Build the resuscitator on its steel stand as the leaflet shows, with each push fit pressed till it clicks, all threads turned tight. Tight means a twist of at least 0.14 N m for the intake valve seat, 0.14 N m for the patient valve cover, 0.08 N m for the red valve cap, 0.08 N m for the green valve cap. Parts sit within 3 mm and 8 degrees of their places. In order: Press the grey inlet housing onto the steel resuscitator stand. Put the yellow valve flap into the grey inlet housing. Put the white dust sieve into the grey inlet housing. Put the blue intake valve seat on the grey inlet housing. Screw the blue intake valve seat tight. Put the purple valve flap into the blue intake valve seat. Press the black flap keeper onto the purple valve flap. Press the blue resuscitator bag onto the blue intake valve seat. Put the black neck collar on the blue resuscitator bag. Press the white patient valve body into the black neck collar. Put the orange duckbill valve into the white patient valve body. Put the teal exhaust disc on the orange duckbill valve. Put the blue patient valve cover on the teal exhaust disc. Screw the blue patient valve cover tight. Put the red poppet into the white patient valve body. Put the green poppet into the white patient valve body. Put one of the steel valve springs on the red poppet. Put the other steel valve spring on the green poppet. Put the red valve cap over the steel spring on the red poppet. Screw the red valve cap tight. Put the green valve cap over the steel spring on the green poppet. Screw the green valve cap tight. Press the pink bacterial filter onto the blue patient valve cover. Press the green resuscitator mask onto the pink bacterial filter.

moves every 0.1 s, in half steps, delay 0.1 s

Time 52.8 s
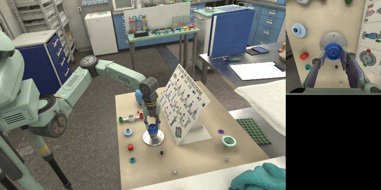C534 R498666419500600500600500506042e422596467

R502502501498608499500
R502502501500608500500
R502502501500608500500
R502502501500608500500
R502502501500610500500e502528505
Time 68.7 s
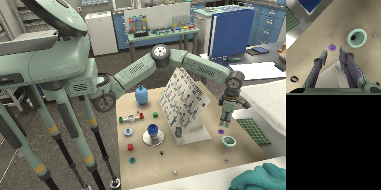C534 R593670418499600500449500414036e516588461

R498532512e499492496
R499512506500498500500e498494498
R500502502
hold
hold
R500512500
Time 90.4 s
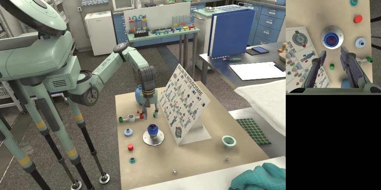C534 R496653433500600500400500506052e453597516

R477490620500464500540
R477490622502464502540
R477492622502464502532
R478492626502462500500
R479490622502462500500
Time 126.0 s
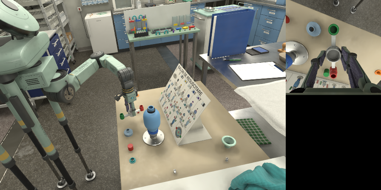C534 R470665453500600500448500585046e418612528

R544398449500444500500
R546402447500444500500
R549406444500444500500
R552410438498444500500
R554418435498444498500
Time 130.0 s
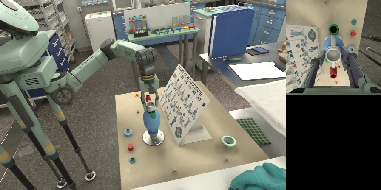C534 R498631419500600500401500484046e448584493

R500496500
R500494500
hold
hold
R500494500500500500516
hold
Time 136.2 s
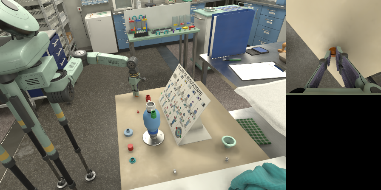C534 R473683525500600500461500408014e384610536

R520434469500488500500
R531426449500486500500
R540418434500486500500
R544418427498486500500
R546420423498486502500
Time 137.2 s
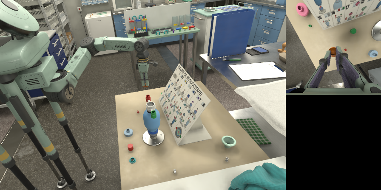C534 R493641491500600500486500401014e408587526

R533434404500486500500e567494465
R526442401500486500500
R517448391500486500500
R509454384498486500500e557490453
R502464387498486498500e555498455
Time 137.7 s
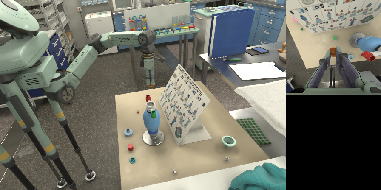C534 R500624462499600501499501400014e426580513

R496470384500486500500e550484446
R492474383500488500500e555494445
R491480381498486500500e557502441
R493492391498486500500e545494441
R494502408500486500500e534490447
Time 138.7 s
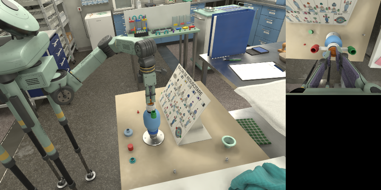C534 R498622419500600500520500402014e446579491

hold
R502502502
R502506502
R502508500
R500510500
R500512500
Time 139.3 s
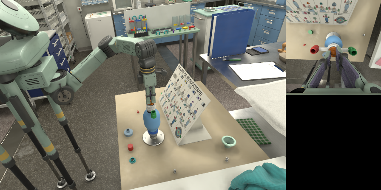C534 R498623419500600500520500402014e446579491

R500512500
R500512500
R500510500
R500506500
hold
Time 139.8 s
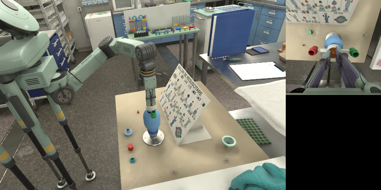C534 R498626419500600500520500402014e447580492

hold
R500500500500498500516
hold
R500500500500500500500
hold
hold
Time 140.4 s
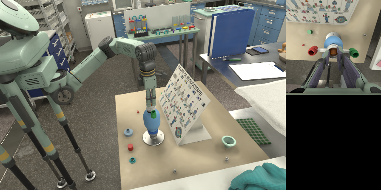C534 R498626419500600500521500402026e447580492

hold
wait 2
R492484499500514500516
R481470495500530500500
R452490485500542500500
R425524478500550500500
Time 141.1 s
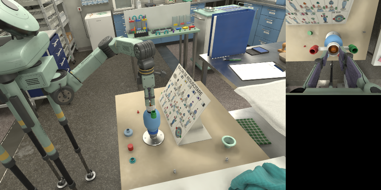C534 R496623419500600500510500400036e446580492

R415550473500554500500
R417566465500554500500
R433578456500552502500
R449590446500554502500
R468594441500554502500
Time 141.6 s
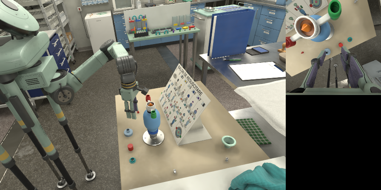C534 R474639409500600500456500410046e450589494

R481594436500554500500
R490592433500554500500
R495590436500552500500e544560445
R498584441498552500500e536556447
R499576447498554500500e528550454
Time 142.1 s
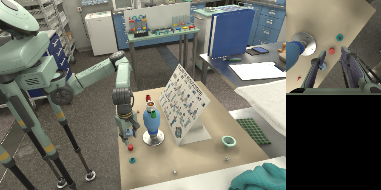C534 R470662393500600501421500439046e460601482

R501554462498554500500
R501536474498548500500
R502518486498530500500
hold
hold
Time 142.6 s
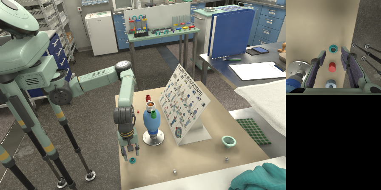C534 R470676383500600500402500479046e465610473

hold
R500510502
R500522502
R500528502
R498530502
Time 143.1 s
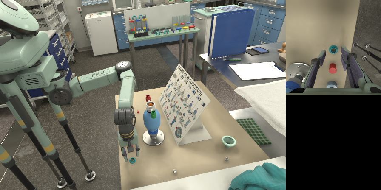C534 R470679383500600500402500480046e465611474

R498526500
R500516500
hold
R500502500
hold
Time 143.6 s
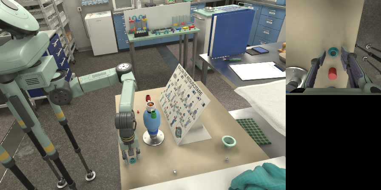C534 R470684383500600500402500479046e466614474

hold
R500500500500500500473
hold
hold
hold
hold
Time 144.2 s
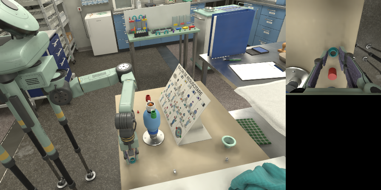C534 R470684383500600500402500479029e466614474

hold
hold
hold
R500500500500500500495
hold
hold
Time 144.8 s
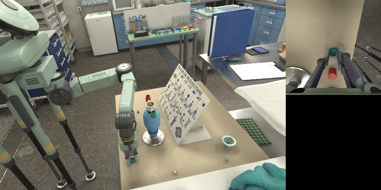C534 R470684383500600500402500479022e466614474

hold
hold
R504476503500506500500
R507448507500510500500
R511422516500514500500
R520404526500516500500
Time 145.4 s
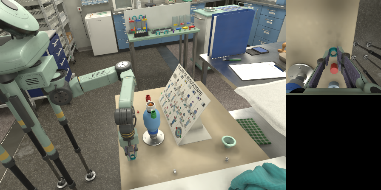C534 R471676385500600500401500485022e465611474

R525394533502516500500
R530390538502518500500
R533386540502518500500
R535384545500518500500e480462521
R538388547500518500500
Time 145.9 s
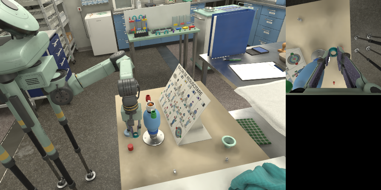C534 R479646394500600500400500501022e460598481

R543396552502516500500
R550406562502516500500
R555418569500518500500
R558442573500518500500e474468522
R555472569502516500500e476472520
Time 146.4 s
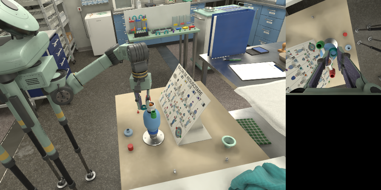C534 R492620411500600499402500518022e454590487

R537504545502514500500
R515530519500510498500
R505528505500506498500
hold
hold
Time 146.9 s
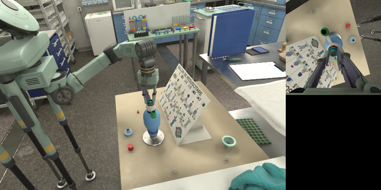C534 R498623419500600500404500528022e451589491

R498502498
R498506498
R498510498
R500510500
R500510500
R500510500
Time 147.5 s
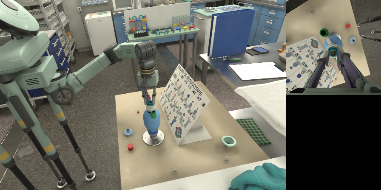C534 R498624419500600500404500527022e452590492

R500508500
R500506500
R500504500
hold
hold
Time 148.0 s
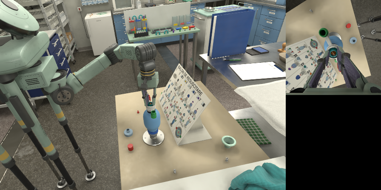C534 R498626419500600500404500527022e452591492

R500500500500500500516
hold
hold
hold
hold
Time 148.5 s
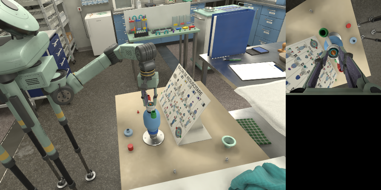C534 R498626419500600500404500527036e452591492

hold
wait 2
R493482503500488500540
R481466507500474500540
R451472514500464500540
R421490522500460500536
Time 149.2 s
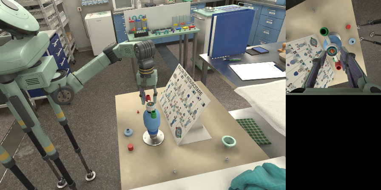C534 R496623420500600500402500518044e450588493

R403512529500456500500
R399528531500454502500
R406552526500454502500
R423572521500456502500
R442592516500456502500
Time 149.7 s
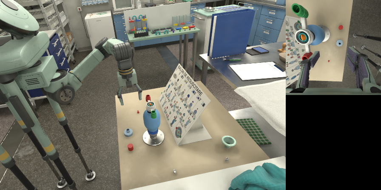C534 R472628427501600500403501477080e436585508

R461604511500454502500
R479608506500456502500
R489612504500456502500
R496602501500456502500
R498584500498456500500
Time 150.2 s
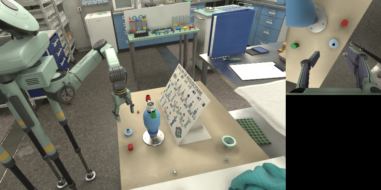C534 R463656429500600501421500438080e432590514

R500564500498456500500
R500544500500458500500
R500522500500474498500
hold
hold
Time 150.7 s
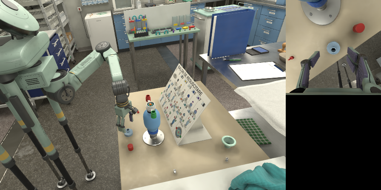C534 R462672429500600500449500414080e434593513

hold
R500512500
R500524500
R500534500
R500534500
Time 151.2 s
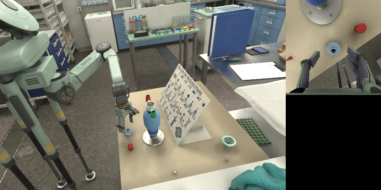C534 R462675429500600500449500414080e435594513

R500536500
R500534500
R500528500
R500518500
R500510500
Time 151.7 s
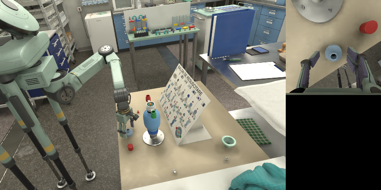C534 R462684429500600500449500414080e437598513

hold
hold
hold
R500500500500500500468
hold
hold
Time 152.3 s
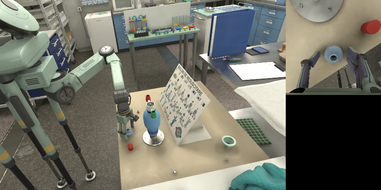C534 R462685429500600500449500414077e437599513

hold
hold
hold
hold
hold
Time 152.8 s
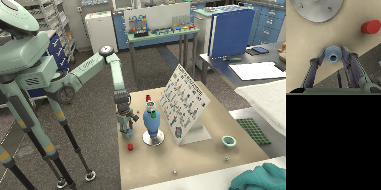C534 R462685429500600500449500414050e437599513

R500500500500500500496
hold
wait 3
R500476500500482500500
R500450500500462500500
R500428500500452502500
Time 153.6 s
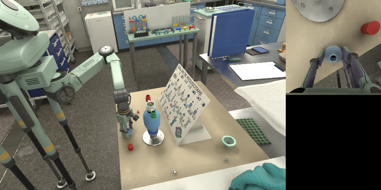C534 R462683429500600500454500411050e437598513

R500410500500444502500e479472506
R500394500500440500500e478480508
R500390500500440500500e485486505
R504386499502438502500e494482497
R509386497502438502500e504484491
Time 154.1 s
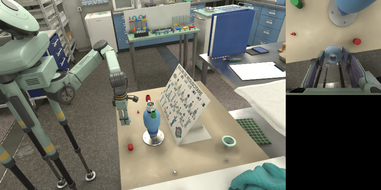C534 R462657429501600499504499400050e431590515

R519390493500440500500e505472483
R536392490500440500500e505454470
R558404484500440502500e526464458
R577422477500440500500e536468447
R592444474500440500500e549484442
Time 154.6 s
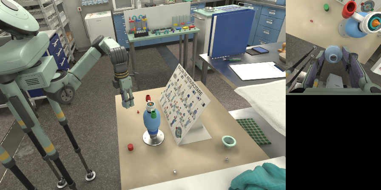C534 R470628427500600499559500419050e433582508

R603460470500438500500e554492436
R599484471500438498500e545490439
R585500477503440496500e534488447
R553518487500452498500e525508472
R525530494500464498500e519528495
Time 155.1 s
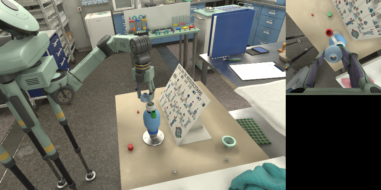C534 R495619420499600500593501464050e445578492

R508524499500480498500e512524502
hold
R500500500
hold
hold
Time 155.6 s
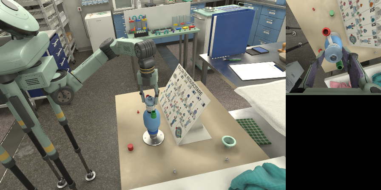C534 R498623419500600500598500480050e448582492

hold
R500504500
R502506500
R502510500
R500510500
R500510500
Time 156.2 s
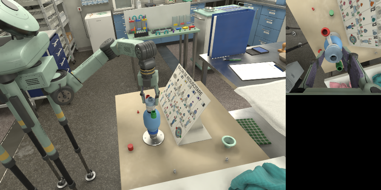C534 R498625419500600500598500480050e448583492

R500508500
R500510500
R500508500
R500504500
hold
hold
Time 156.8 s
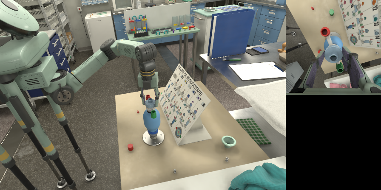C534 R498626419500600500598500480050e448584492

R500504500500546500500
R502504500500594500500
R502506500500612500500
R500504500500614500500
R500504498500614500500
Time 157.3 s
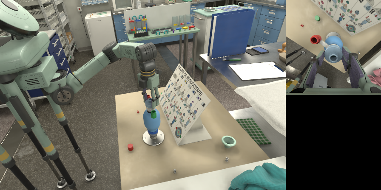C534 R498626419500600500565500424050e450588492

R502504498500616500500e504510501
R502504500500616500500
R500504500500614500500e498496502
R500504500500614500500
R500504500500612500500e500500500
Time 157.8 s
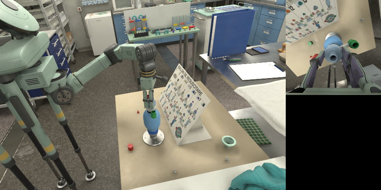C534 R498627419500600500465500406050e452591492

R500504500500614500500e498498502
R500504500500616500500e500500500
R500504500500616500500e498494500
R500504500500612500500
R500504500500614500500e502502498
